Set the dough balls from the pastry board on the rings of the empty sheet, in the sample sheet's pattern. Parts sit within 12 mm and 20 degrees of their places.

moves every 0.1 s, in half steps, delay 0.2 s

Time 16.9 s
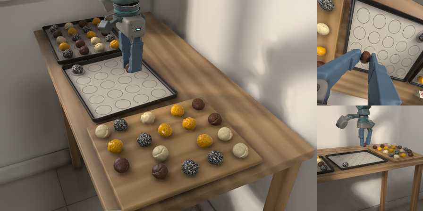C536 R478618460500600499452501588025e431485413

R456500612
R456504612
R457510608
R463522589
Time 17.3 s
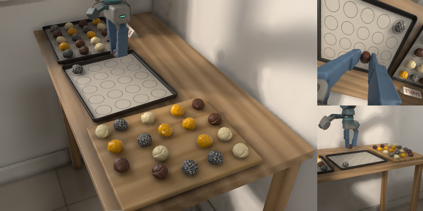C536 R467618483500600499452501588025e423491424

R471530566
R485526535
R494516515
hold
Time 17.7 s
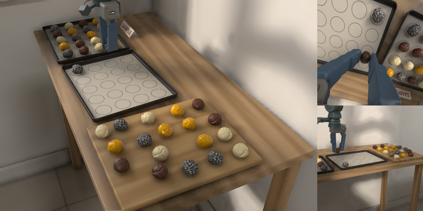C536 R459623499500600499452500588025e417503433

R499500497
hold
hold
hold
hold
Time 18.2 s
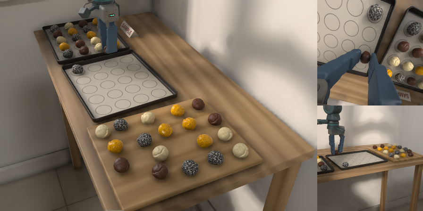C536 R459625500500600500452500588025e417506434

R500496496
R501496494
hold
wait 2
R500520496
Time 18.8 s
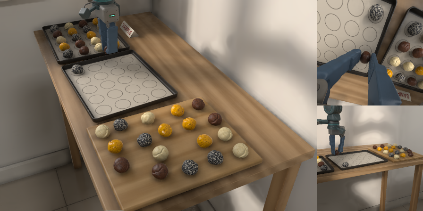C536 R459625500500600500452500588025e417506434

R501542494
R501548494498500499500
R501532498
R499516497
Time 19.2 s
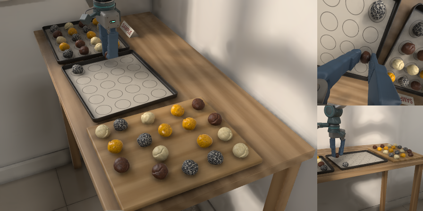C536 R459631499500600500452500588025e418509435

R497506497503500499513
R499500497
R499498497500500500500
R499498497
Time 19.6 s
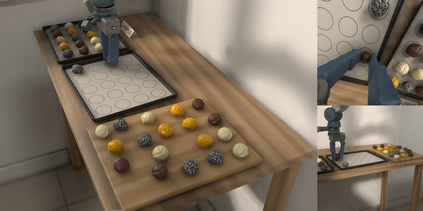C536 R459635499500600500452500588026e418513435

hold
hold
hold
hold
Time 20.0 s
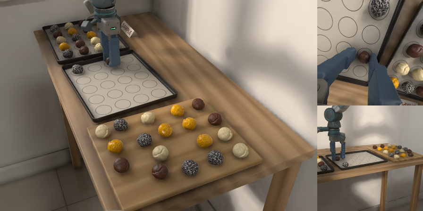C536 R459635499500600500452500588038e418513435

hold
R498470499
R499442497
R513420475
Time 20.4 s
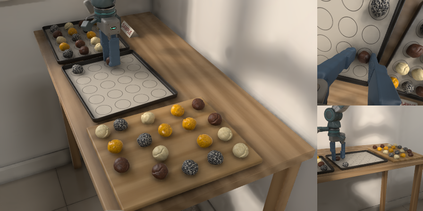C536 R459635499500600500452500588038e418513435

R529426445500500500505
R545442417
R551464402
R555482393
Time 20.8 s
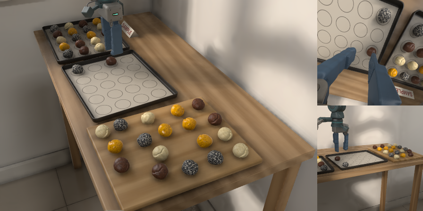C536 R464621493501600500452500588038e419501431

R555490393
R555496393
R557496394
R558498392
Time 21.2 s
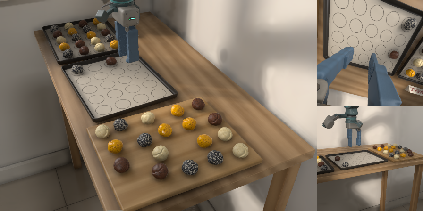C536 R477618473500600500452500588043e426492421

R558496392500500500500
R556496391
R558496392
R558498392
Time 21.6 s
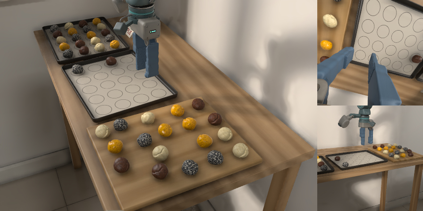C536 R490618453500600500452500588043e435489411

R557500394
R555502393
R555506395
R548514410
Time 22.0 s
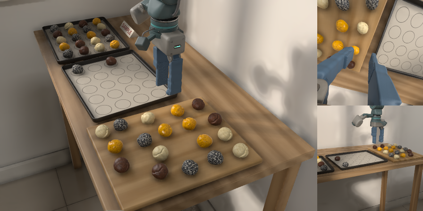C536 R504618433500600500452500588043e443488399

R537520431
R519520460
R508512482
R500504496
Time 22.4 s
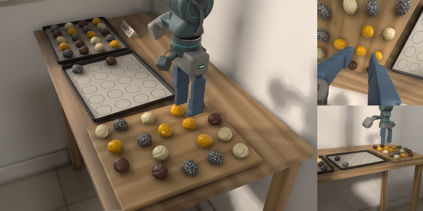C536 R515622417500600500452500588043e450492389

R498500499
hold
hold
hold
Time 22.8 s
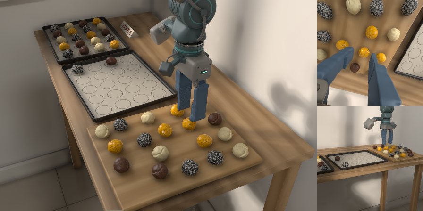C536 R515623416500600500452500588043e451494388

hold
hold
R497498503
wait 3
R499520502
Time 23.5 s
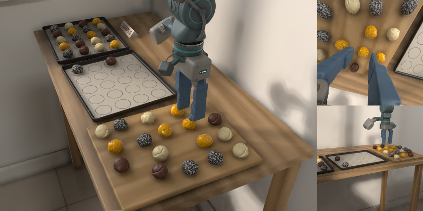C536 R515623416500600500452500588043e451494389

R499540502
R499546502
R500530500
R499516497
R500508496500500500479
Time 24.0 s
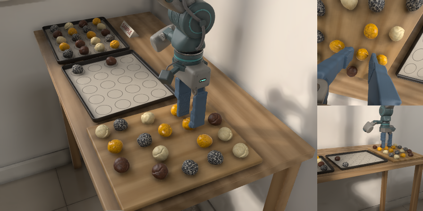C536 R515630417500600500452500588043e453499389

R500502496
R500498496
hold
hold
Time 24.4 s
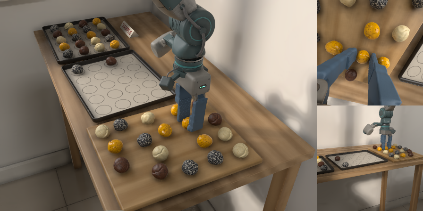C536 R516633416500600500452500588032e453501389

hold
hold
hold
hold
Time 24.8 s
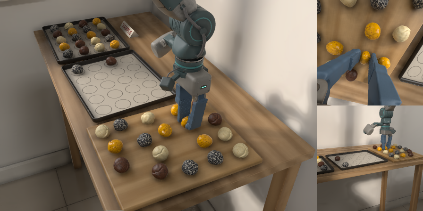C536 R516632416500600500452500588026e453501389

hold
R498470499
R496444505
R486428531
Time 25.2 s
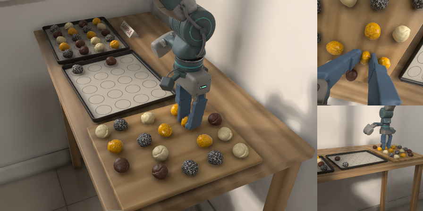C536 R516632416500600500452500588025e453501389

R473438562
R464456591
R457474603
R454488611
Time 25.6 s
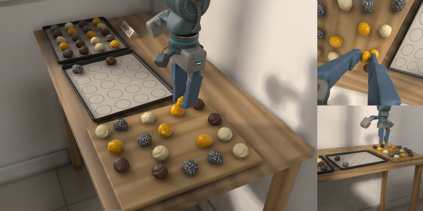C536 R512620424500600500452500588025e449493391

R454494611
R454498611
R454498611
R454496611
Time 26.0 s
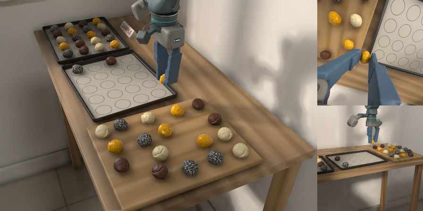C536 R501618445500600499452501588025e442492403

R455496609
R456498610
R456498610
R455498609
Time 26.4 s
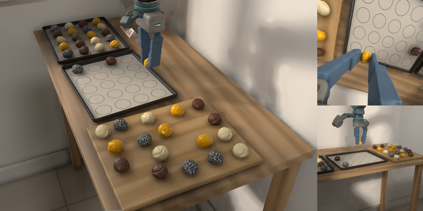C536 R491618467500600499452501588025e435496415

R455500609
R455506609
R456512605
R463522589
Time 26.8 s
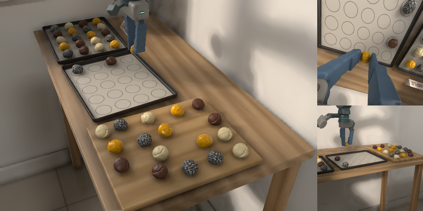C536 R480618489500600499452501588025e428504425

R472530564
R485526535
R494516513
R498504499
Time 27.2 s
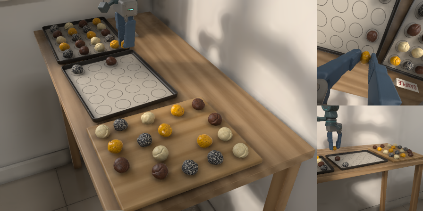C536 R472624505500600499452501588025e422519434

hold
hold
hold
hold
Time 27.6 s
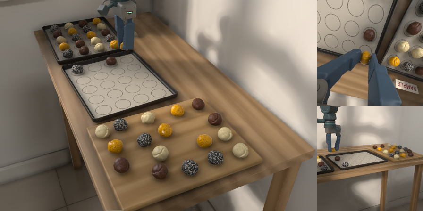C536 R471625506500600500452500588025e421523434

hold
hold
R499496493
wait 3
R498520495
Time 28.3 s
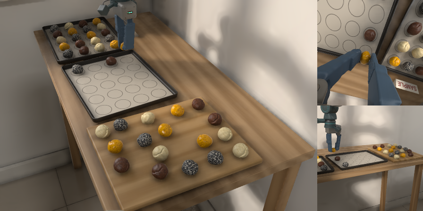C536 R472625506500600500452500588025e422522434

R499540493
R499546493
R499530497501500498500
R499516497
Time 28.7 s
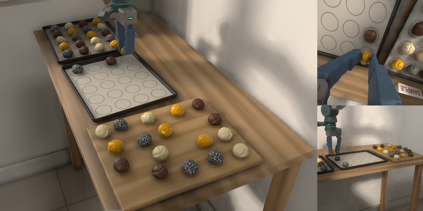C536 R472631505500600500452500588025e422526434

R497508497500500500513
hold
hold
hold
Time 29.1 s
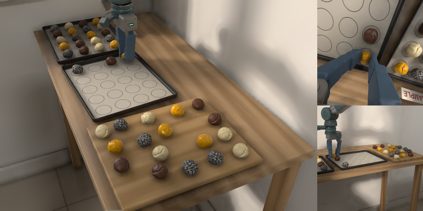C536 R472635505500600500452500588029e422531434

hold
hold
R496468498
R500442496
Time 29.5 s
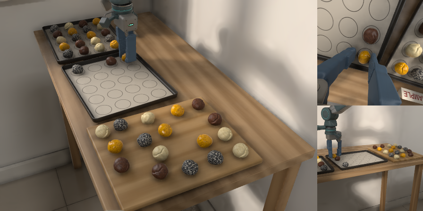C536 R472635505500600500452500588038e422531434

R511420474
R525428443500500500505
R541442417
R547464403
